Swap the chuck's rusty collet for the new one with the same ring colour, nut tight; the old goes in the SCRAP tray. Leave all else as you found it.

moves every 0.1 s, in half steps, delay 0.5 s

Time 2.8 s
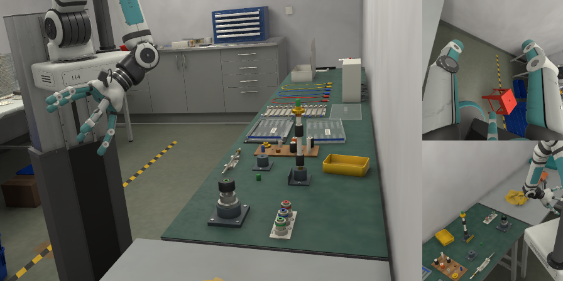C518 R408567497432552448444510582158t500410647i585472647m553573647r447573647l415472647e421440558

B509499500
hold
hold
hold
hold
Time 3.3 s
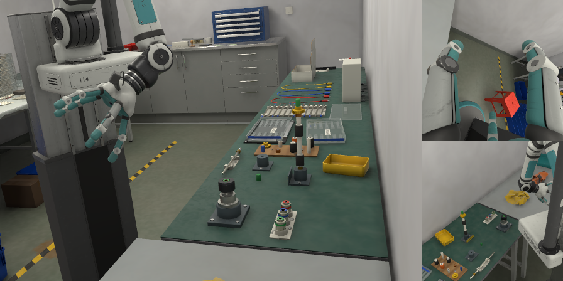C518 R418567483432552448444510582158t500410647i585472647m553573647r447573647l415472647e431440543

hold
Ri501500499l499500499
Ri508498496l492498496
Ri516495491l484495491
Ri523492486l477492486
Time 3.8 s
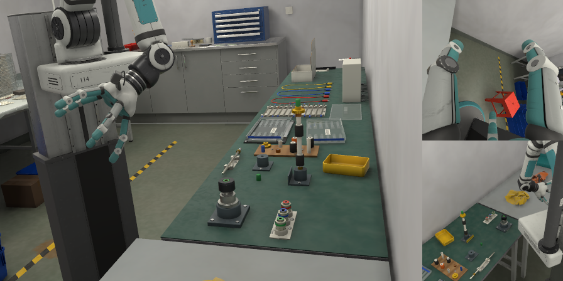C518 R418567482432552448444510582158t500410647i585472647m553573647r447573647l415472647e433440541

Ri517494489l483494489
Ri512496490l488496490
hold
hold
hold
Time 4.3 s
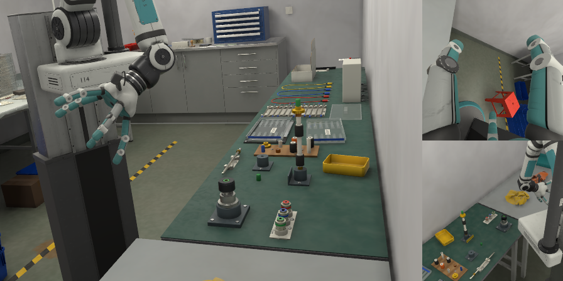C518 R418567482432552448444510582158t500410647i596469641m553573647r447573647l404469641e433440541

R503506506494510489500t500503500m498498500r502498500
R510512513486522478500t500507500m496495500r504495500
R519518517483530472500t500509500m495493500r505493500
R522520521480536467500t500510500m494492500r506492500
R524520521478540465500t500509500m494491500r506491500
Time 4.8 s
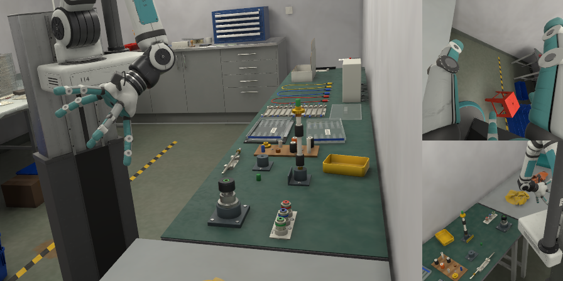C518 R418567482432552448444510582158t500410647i612463629m553573647r447573647l388463629e433440541

R528518520478542467500t500507500m494491500r506491500
R530518522480542467500t500505500m494491500r506491500
R532516521480542467500t500505500m494491500r506491500
R534516521479544469500t500506500m494491500r506491500
R533516519479544471500t500507500m493491500r507491500
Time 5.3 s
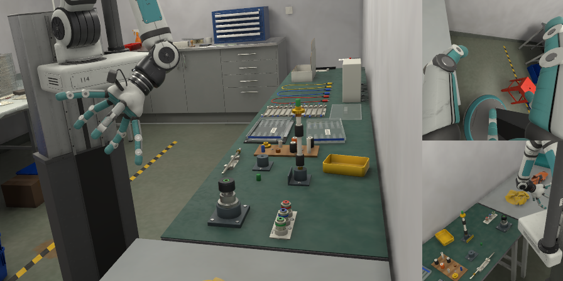C518 R423572486434561457472533590141t500422647i613463629m546563647r454563647l387463629e434440541

R537516518481544471500t500508500m493491500r507491500
R537514518483546470500t500508500m493491500r507491500
R539514518483546470500t500508500m493491500r507491500
R541514518483546472500t500508500m493491500r507491500
R543514517484548474500t500509500m497495500r503495500
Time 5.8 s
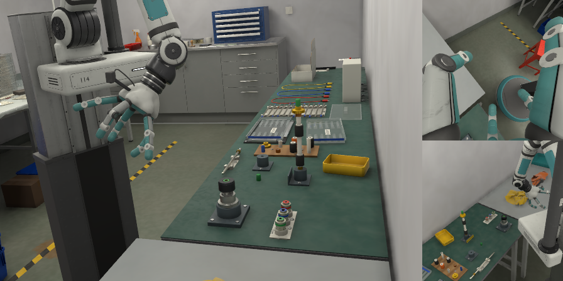C518 R433577492439573469521553582112t500432647i613463629m537550647r463550647l387463629e435441542

R545512517484548474500t500509500m497495500r503495500
R545512515484548474500t500510500m498496500r502496500
R547512515486550476500t500511500
R549512514488550476500t500506500
R549512512488550478500t500502499m498499499r502499499
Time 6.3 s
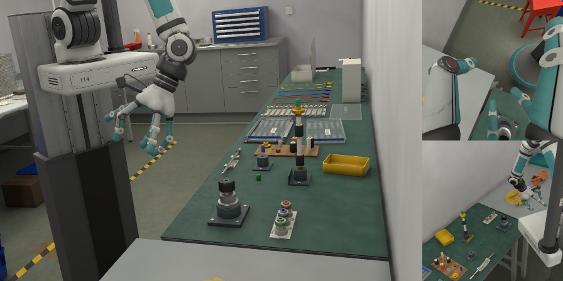C518 R445582498449584481566553553081t500445647i613463629m526537647r474537647l387463629e437441542

R549512512488550478500t500502500m499500500r501500500
R551512512490552477500
R552510510490552477500
R552510510493552479500
R552510508495552479500
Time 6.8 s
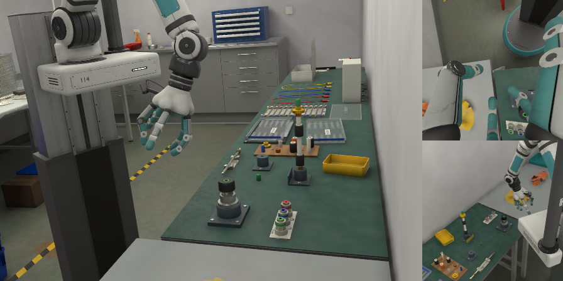C518 R459586502462592489592539507065t500458647i613463629m524532647r476532647l387463629e439442543

R554512508495552479500
R554510508495552481500
R554510508497554480500
R553512504497554480500
R551510502499552482500
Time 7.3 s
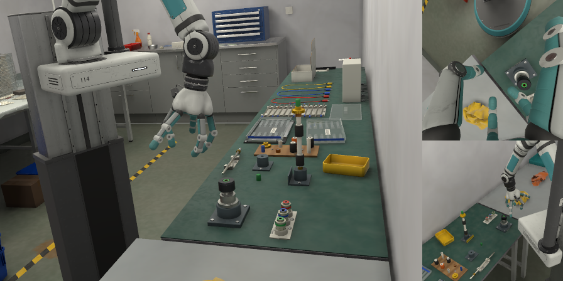C518 R475589505477597496589519458064t500460647i613463629m523532647r477532647l387463629e442444542

R541508504500540486500
R527504502500528490500
R511500502501514494500
R502498500
hold
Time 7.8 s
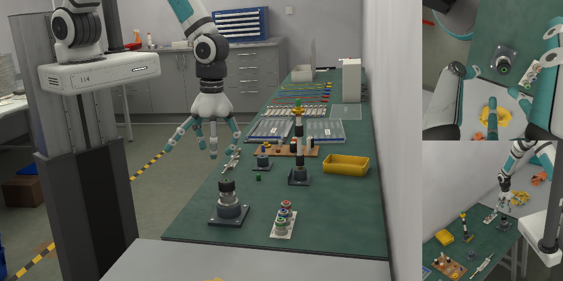C518 R491593507493600499558503419064t500460647i613463629m523532647r477532647l387463629e445448542

hold
hold
R496498501
R494498501
R492496501
